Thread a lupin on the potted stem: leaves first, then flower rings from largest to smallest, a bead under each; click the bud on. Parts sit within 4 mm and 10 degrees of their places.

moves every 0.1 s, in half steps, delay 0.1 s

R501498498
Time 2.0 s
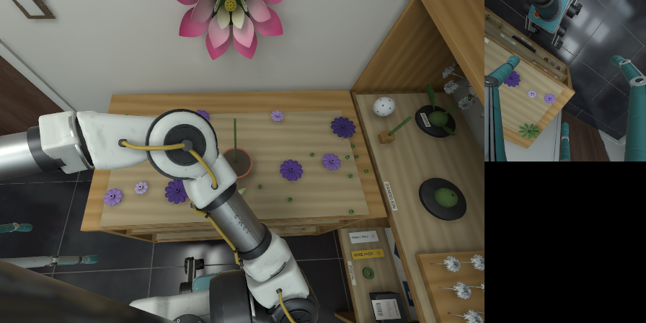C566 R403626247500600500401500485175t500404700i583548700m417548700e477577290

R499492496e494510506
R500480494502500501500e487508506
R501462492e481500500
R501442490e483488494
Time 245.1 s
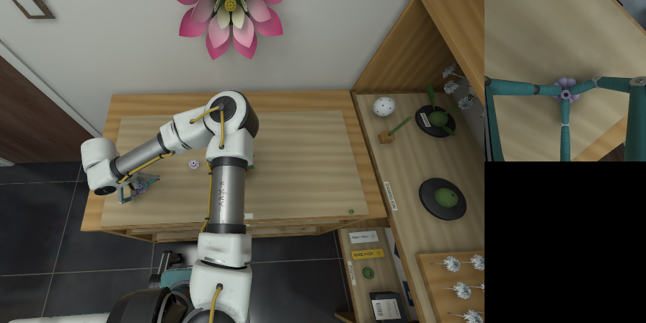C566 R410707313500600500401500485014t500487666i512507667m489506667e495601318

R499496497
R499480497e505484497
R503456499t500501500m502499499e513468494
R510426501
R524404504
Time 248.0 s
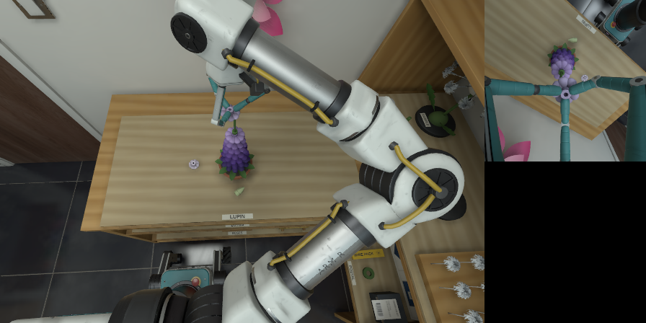C566 R496618334499600500401499485013t500487666i512506667m489506667e560576276

hold
hold
R497498497
R497500497
R497512497504500499500
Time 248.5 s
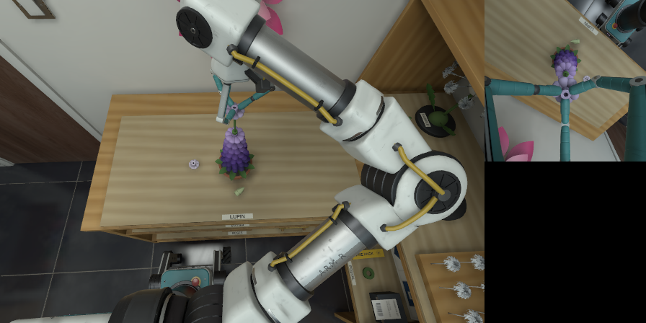C566 R497617334500600500401500485013t500487666i512506667m489506667e560576276

R497526497506500500500
R497534497508500501500
R499534497
R497530497
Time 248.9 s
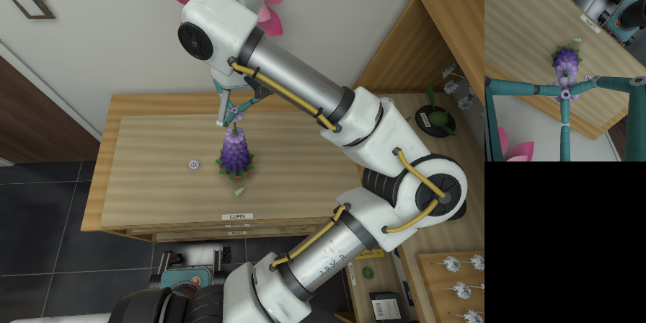C566 R497621334500600503401500485013t500487666i512506667m489506667e562579275

R499526497
R497528497
R499530497
R496524499
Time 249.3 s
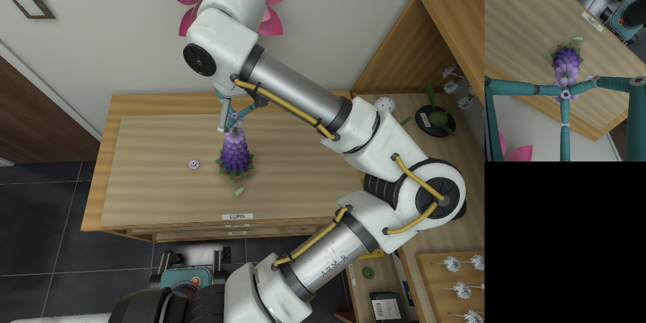C566 R497626334500600504401500485013t500487666i512506667m489506667e564581275

R497514497i498499500
hold
hold
hold
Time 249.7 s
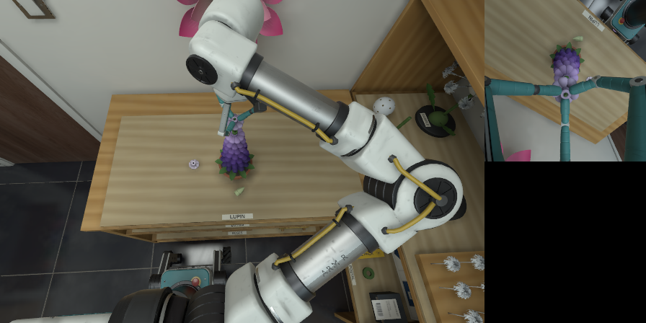C566 R497629334500600504401500485013t500487666i512507667m489506667e564582275

R498516499
R498532499
R499548497e513520494
R499550497
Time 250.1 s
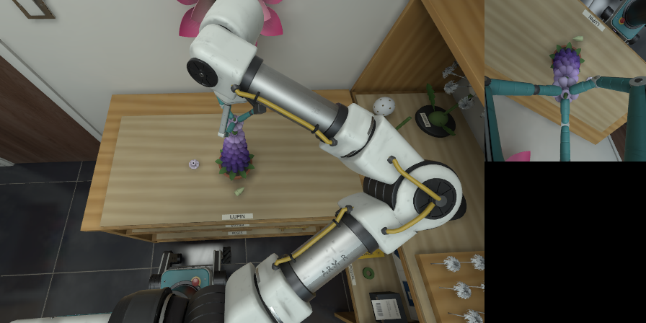C566 R497632334500600504401500485013t500487666i512507668m489506667e565584275

R497536497
hold
hold
hold
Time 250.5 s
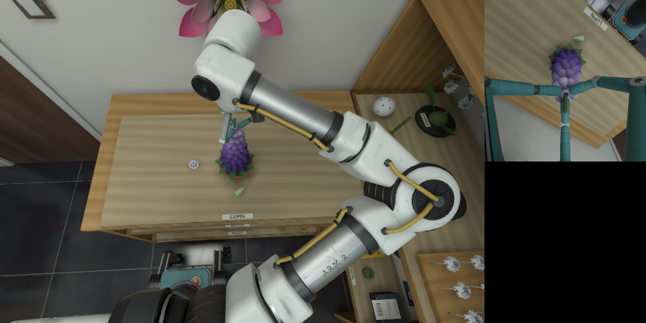C566 R497638334500600504401500485013t500487666i512507668m489506667e566585274

hold
R499484497t500501500i499499500m501499500
R499466497t500499500i499500500m501500500
R499438497i501500500m499501500
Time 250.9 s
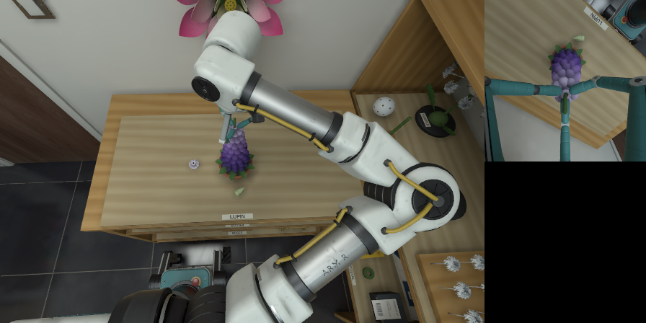C566 R497637334500600504401500485013t500487666i512507668m489506668e565585274

R499418497t500498500i502501500m498501500
R506412494t500498500i502501500
R519420487t500497500i503502500m497502500e499476485
R548442476500502500500t500497501i503502500m496503500e520496465
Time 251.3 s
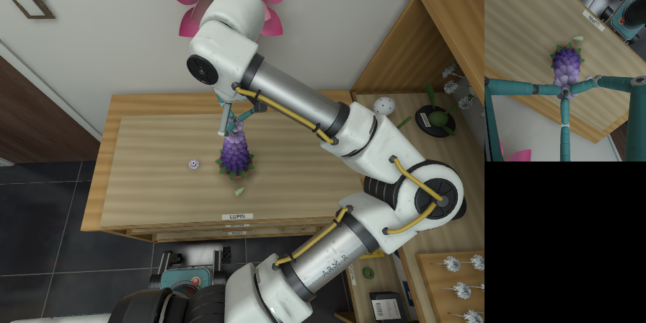C566 R498626334500600504401500485018t500485666i514508668m487507668e564580274

R577464465500504500500t500497501e539516446
R604488453500510500500e556538428
R622508446500516500500
R629526444498520499500
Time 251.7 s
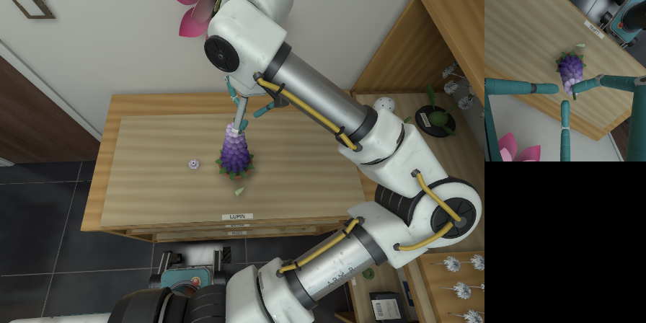C566 R510620329499600504401500488025t500481667i517509668m483510668e571584264

R629540444498522499500
R624554445498522499500
R616568448498522499500
R607582452498522499500
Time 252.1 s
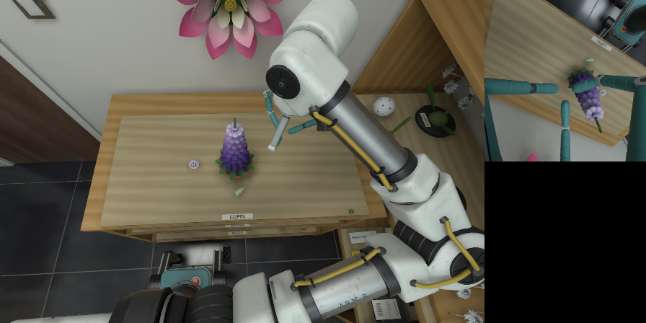C566 R529626322499600504400499498025t500481667i517510668m483510668e579594253

R597594455498522499500
R590606458498522499500
R580614462498522499500
R573620465498522499500
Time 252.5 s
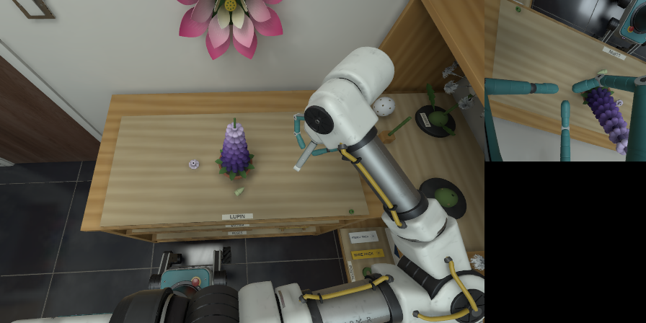C566 R548643314499600503401499512025t500481667i517510668m483510668e585610235

R565626469498522499500e504562419
R563628470499522497500e501556422
R563628470501522498500e497552427
R568624468501522498500e494544429
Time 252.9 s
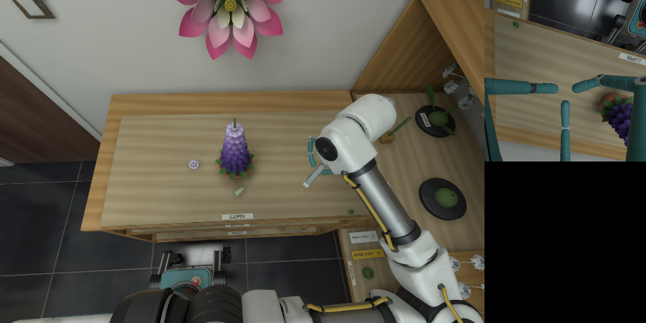C566 R558661310499600501403499523025t500481667i517510668m483510668e586617226

R575618464500522500500e493538428
R585610461500522500500e490536429
R596600458500522500500e489530437
R606588453498522499500e488530441
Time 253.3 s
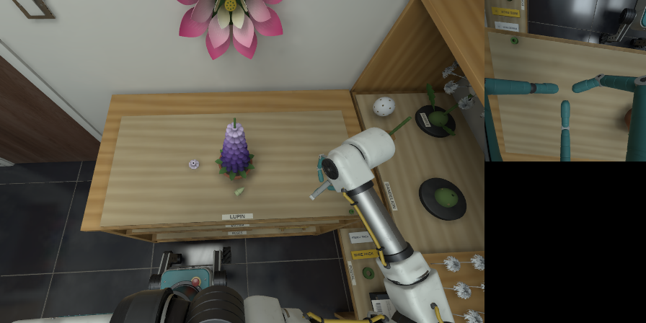C566 R572683304499600501407499536025t500481667i517510668m483510668e585625211

R614576450499522497500
R614558450499520497500
R610542450499520497500
R592526457
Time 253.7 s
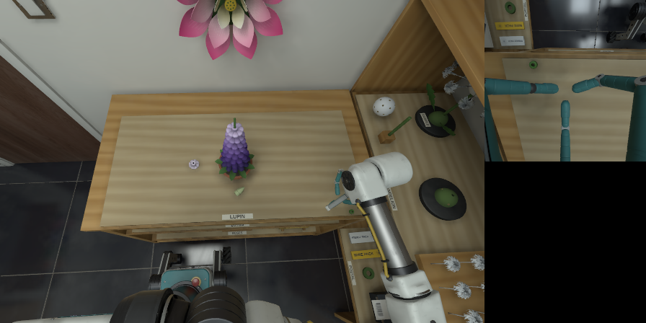C566 R588694297499600500411499546025t500481667i517510668m483510668e583628205

R573514465501510498500e495508484
R543504479
hold
R506498496
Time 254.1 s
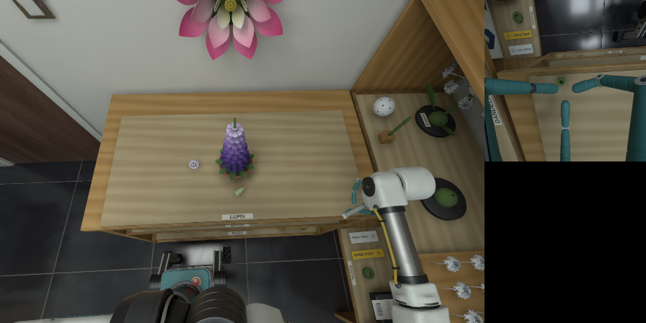C566 R601698292499600500414500552025t500481667i517510668m483510668e582629201

hold
hold
hold
R498508499
R499520497
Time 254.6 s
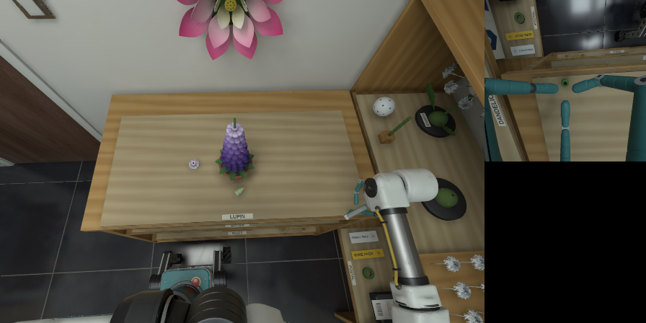C566 R602699291500600500415500552025t500481667i517510668m483510668e582629201

R499538497
R499546497
R499546497
R499540497e501502504
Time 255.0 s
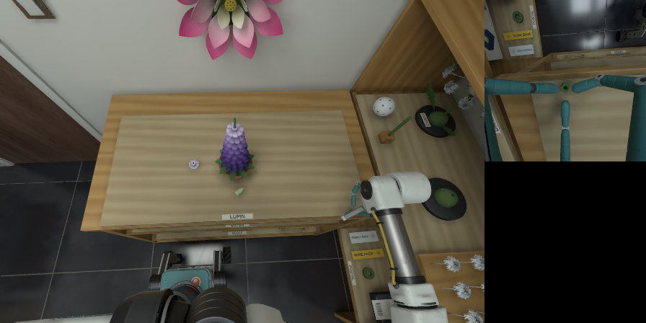C566 R602706291500600500414500552025t500481667i517510668m483510668e582629201

R499524497e501504504
Re501504504
hold
hold
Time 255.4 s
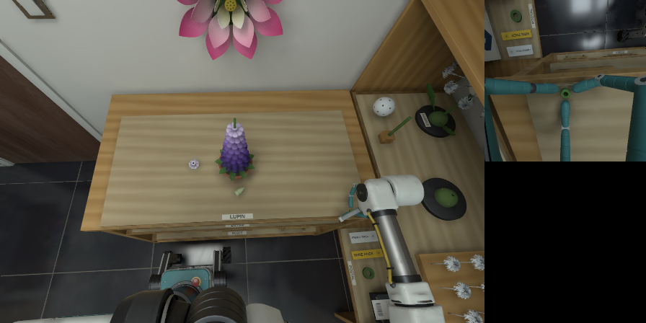C566 R603709291500600500415500552025t500481667i517510668m483510668e582629201

hold
Rt500505500i495497499m505497499
hold
Rt500505500m504497500
Rt500505500i496498500m504497500
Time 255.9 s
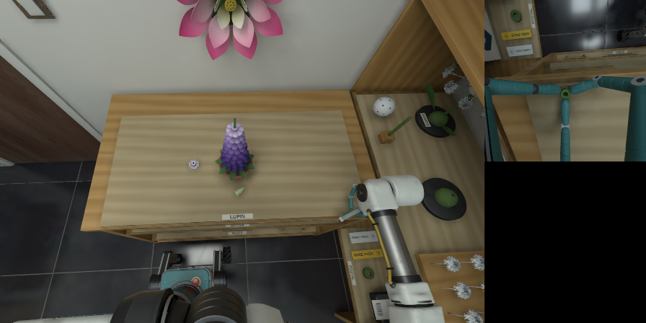C566 R603709291500600500415500552016t500486667i512507667m488507667e582629201

Rt500505500i496498500m504498500
Rt500499500i500500501m501500500
Rt500501498i498498498m502499498
hold
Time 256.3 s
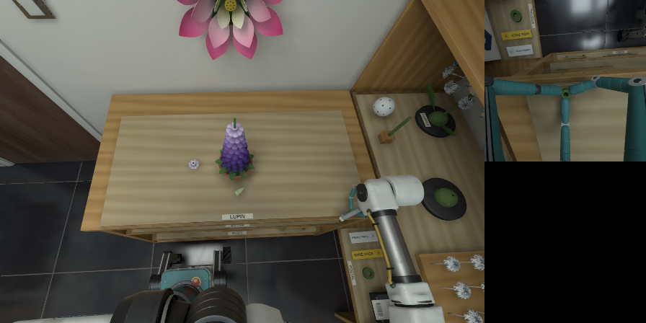C566 R602709291500600500415500552013t500487668i512506668m489506668e582629201

R499492497
R496478499i498499499
R487462506
R472450520500498500500m501499500
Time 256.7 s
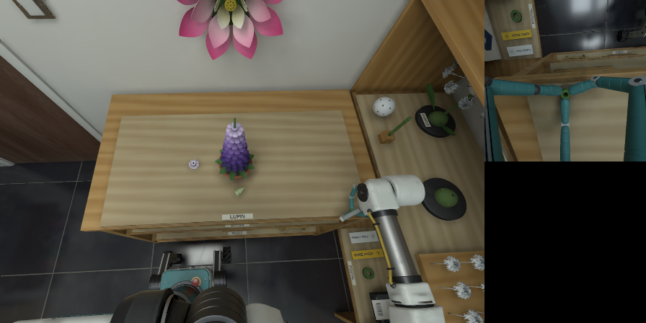C566 R602707292500600500415500552012t500488667i511506667m489506667e582629201

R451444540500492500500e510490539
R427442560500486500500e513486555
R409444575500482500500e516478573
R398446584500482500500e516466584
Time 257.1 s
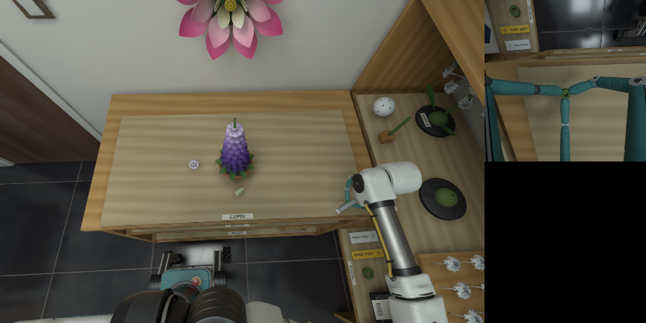C566 R593698300500600500412500547012t500488667i511506667m489506667e584627207

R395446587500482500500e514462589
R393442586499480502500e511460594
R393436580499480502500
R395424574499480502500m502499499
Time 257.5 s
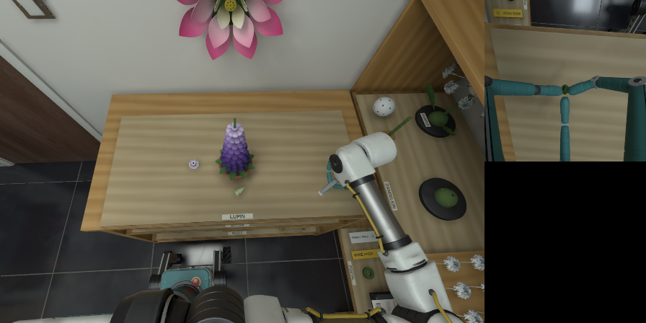C566 R576690314500600500407500537010t500489666i510505667m490505667e586621222

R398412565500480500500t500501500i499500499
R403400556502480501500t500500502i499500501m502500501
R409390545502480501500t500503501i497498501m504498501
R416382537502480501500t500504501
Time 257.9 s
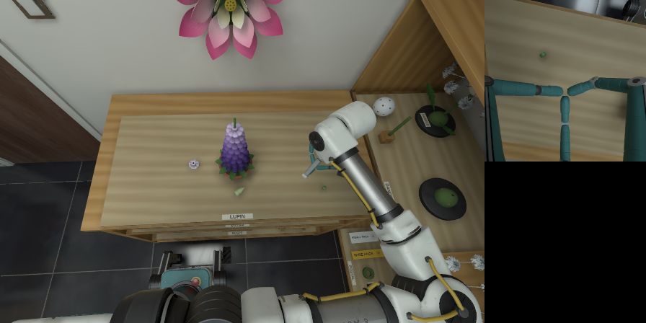C566 R560675324500600500404500526007t500490667i508505667m492505668e585613236

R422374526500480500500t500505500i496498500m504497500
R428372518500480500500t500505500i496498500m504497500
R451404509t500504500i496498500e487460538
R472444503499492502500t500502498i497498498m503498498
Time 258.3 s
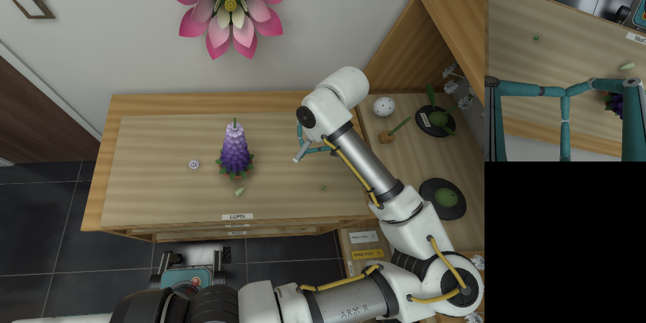C566 R550658328500600500401500517000t500494668i506503668m495503669e583608244

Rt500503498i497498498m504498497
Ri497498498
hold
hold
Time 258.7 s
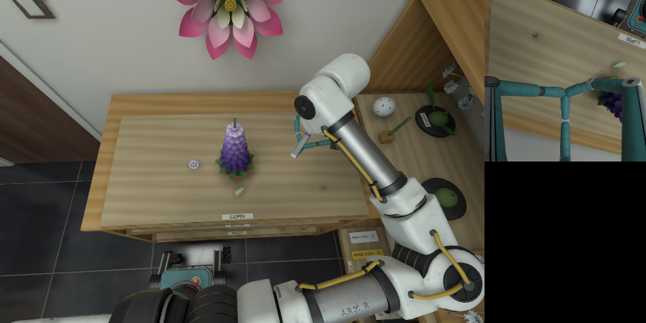C566 R547654328500600500401500515000t500495668i505503668m495503668e582604246

R509496492t500501499i499499499m502499498
R526498486500498500500t500494499i505503499m495503499
R551498473500494500500t500488500i510506500m489506500
R574498462500490500500t500487500i511506500m489506500
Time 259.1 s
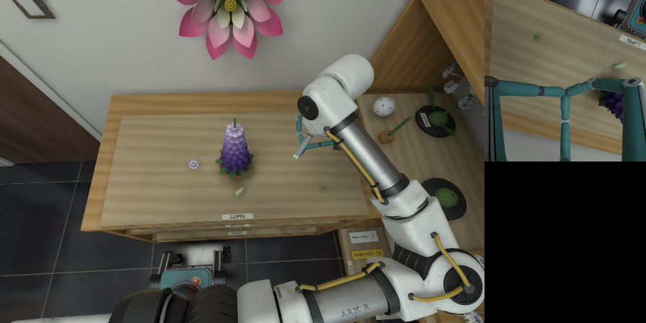C566 R551654327499600500401499514009t500489667i509505667m491505667e583606244

R594500453501488498500
R604506448501486498500t500497500i503502500
R601526450501484498500
R591552455500484500500
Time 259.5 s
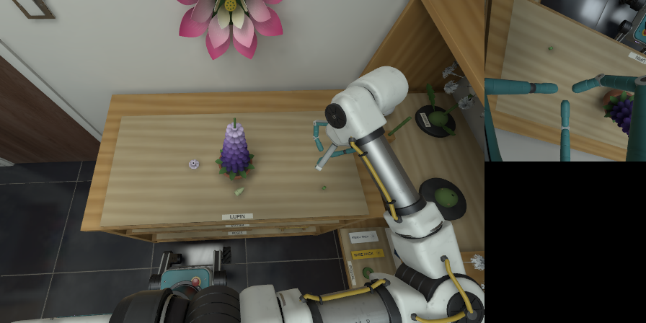C566 R567655319500600500400499506026t500480667i517510667m484509668e585612234

R573584463498484499500
R556608470499482497500
R539624477501482498500e498532455
R527630484501482498500e498530461
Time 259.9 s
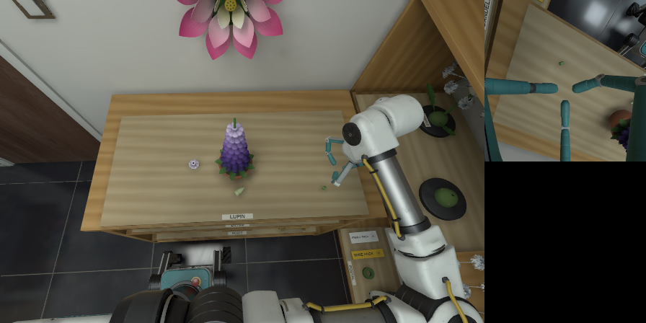C566 R577668315499600499400499498026t500480667i517510667m484509668e586616227

R516628489501482498500e499524472
R511622493501484498500
R504604495501486498500
R501580496
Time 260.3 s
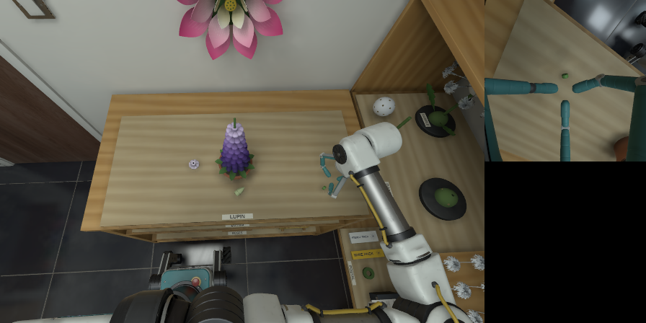C566 R580691313500600499401500487026t500480667i517510667m484509668e586621221

R499552496502494501500
R499526497502498501500
hold
hold
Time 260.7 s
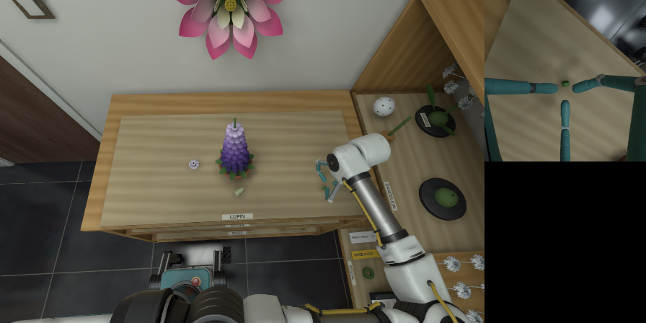C566 R581698313500600500401500485026t500480667i517510667m484509668e586621221

hold
R499514496500490500500
R501532492500482500500
R501546492500480500500
R500546494500486500500
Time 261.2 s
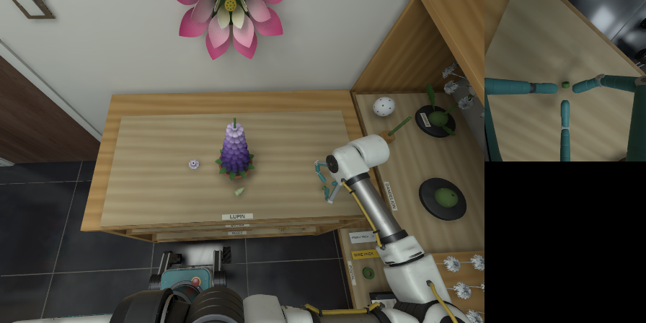C566 R581701313500600500402500480026t500480667i517510667m484509668e586621221

R499534497
R499520497501496498500
R501508496
R503502492
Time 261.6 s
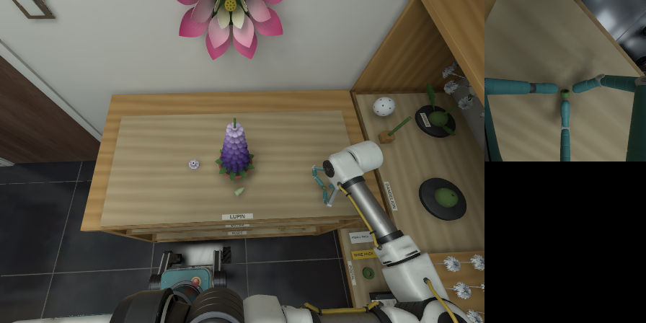C566 R581707313500600500403500475026t500480667i517510667m484509668e586620221

R505498491
R506496489
R508496488
R508494488
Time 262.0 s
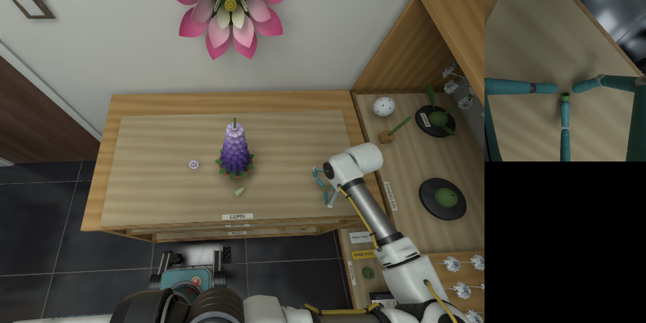C566 R582707311500600500403500475026t500481667i517510667m484509668e586621220

R508494488e497510489
R508492488
R505488491
R502482494
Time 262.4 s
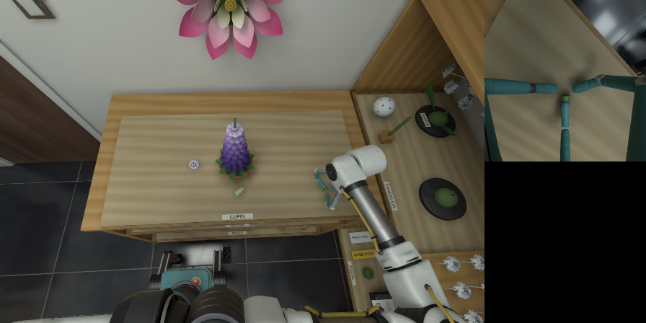C566 R584707310500600500403500475026t500480667i517510667m484509668e585622218

R496470499
R493458502
R490452505
R489454507
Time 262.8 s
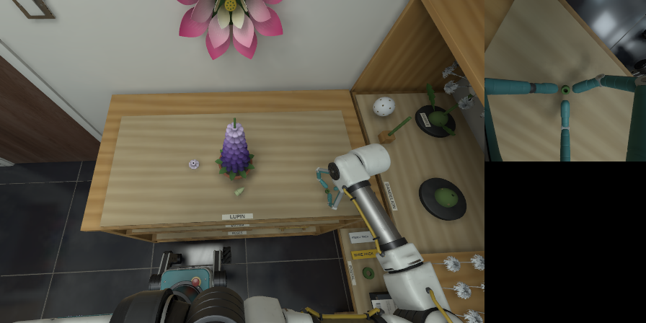C566 R584702310500600500403500475026t500480667i517510667m484509668e585622217

R491468508
R494480504
hold
hold
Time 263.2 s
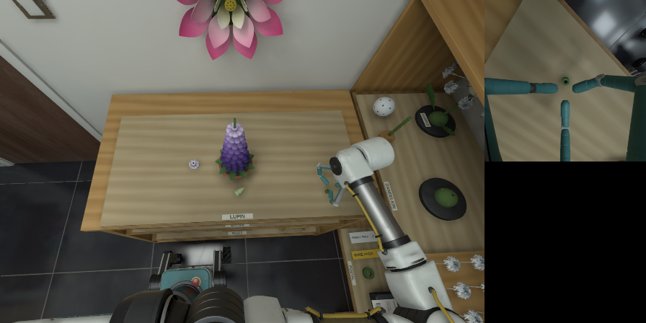C566 R583698311500600500403500475026t500480667i517510667m484509668e585621218

hold
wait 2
R499510496500498500500
R500524494500494500500
R500544494500490500500
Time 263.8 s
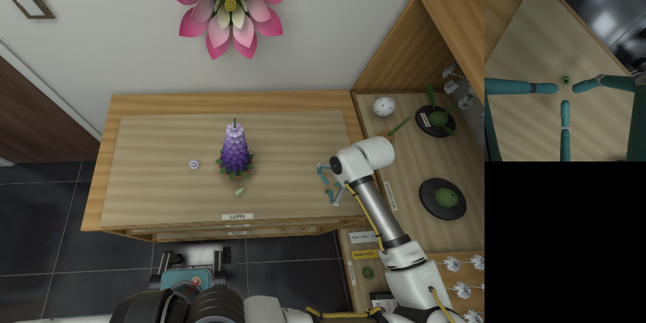C566 R583698311500600500403500474026t500480667i517510667m484509668e585621218

R500554494500488500500
R500554494
R499544496
R499528496
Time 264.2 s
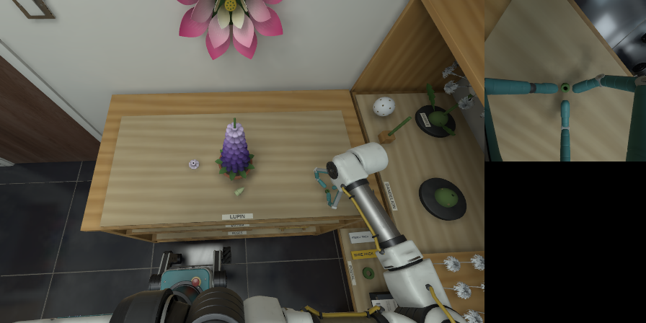C566 R583706310500600500405500469026t500480667i517510667m484509668e585621219

hold
hold
hold
Rt500502501i498499500m503499500
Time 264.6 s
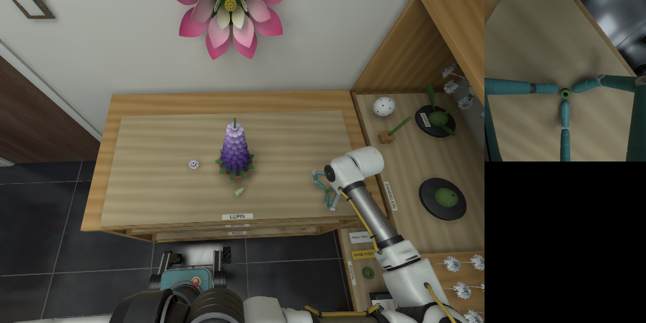C566 R583709310500600500405500469025t500481667i517510667m484509668e586621219

Rt500504501i496497500m504497500
Rm504497500
Rt500505500i496498500m504497500
Rt500505500i496498500m505498500
Ri496498500m505498500
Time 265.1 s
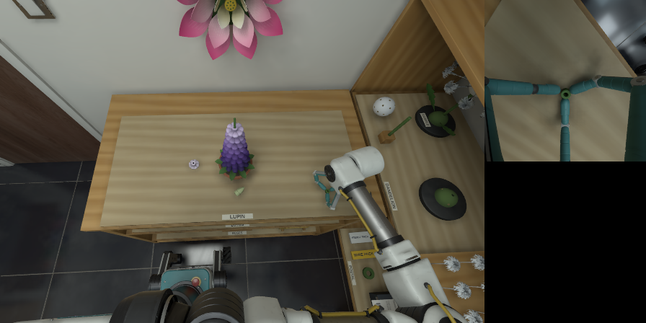C566 R583709310500600500405500469016t500485667i513507667m488506668e586621219

Rt500499500i499500499m501500499
Rt500501499i498499498m502499498
R497498497
R499484497t500501500e498510499
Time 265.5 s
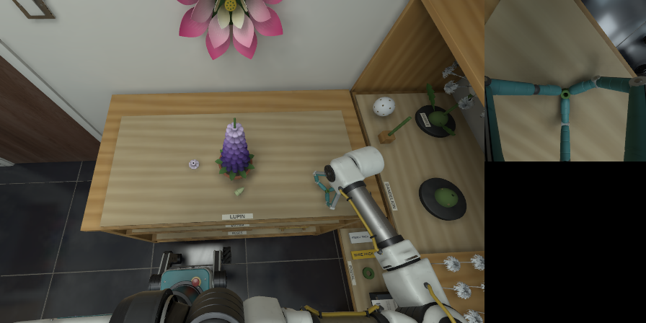C566 R583710310500600500405500469013t500487666i511507667m490506667e586621219

R496468499e499508496
R491438501
R480412504
R464390507500502500500
